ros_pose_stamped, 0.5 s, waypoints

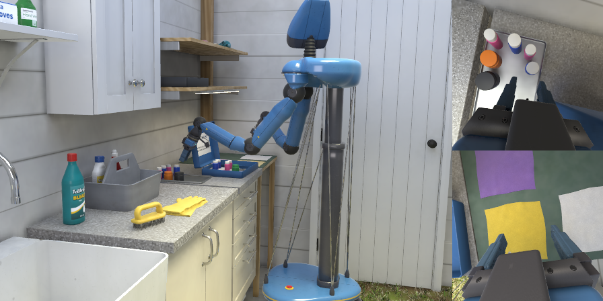R 449 -465 112, 44 0 -90, 0 -100 0, 94. L 693 193 109, 43 1 -90, 3 -100 0, 45. Base. Camera -253 2765 538, 26 -96 -14, -96 -26 1
right_pose: {position: {x: 0.4491, y: -0.4647, z: 0.1123}, orientation: {x: -0.975, y: 0.000, z: -0.223, w: 0.001}}
right_gripper: {position: 0.0940}
left_pose: {position: {x: 0.6932, y: 0.1925, z: 0.1091}, orientation: {x: -0.975, y: -0.015, z: -0.220, w: 0.003}}
left_gripper: {position: 0.0445}
base: {forward: 0.0000, left: 0.0000, turn_left: 0.000}

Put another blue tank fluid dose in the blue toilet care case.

right_pose: {position: {x: 0.4493, y: -0.4647, z: 0.1121}, orientation: {x: -0.975, y: 0.000, z: -0.223, w: 0.002}}
left_pose: {position: {x: 0.7423, y: 0.1845, z: 0.0986}, orientation: {x: -0.974, y: -0.020, z: -0.224, w: 0.005}}
base: {forward: -0.0001, left: 0.0002, turn_left: 0.000}
